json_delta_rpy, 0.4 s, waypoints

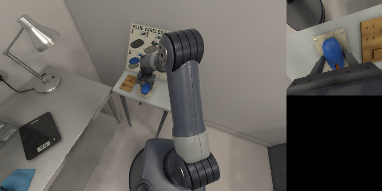R 504 234 876, 0 0 -100, 19 98 0, 63. Base. Camera 10 167 1533, 53 10 -84, 18 -98 0

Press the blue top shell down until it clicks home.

{"arm": {"position": {"x": 6.5, "y": -1.0, "z": 23.4}, "grip": 0.23}}
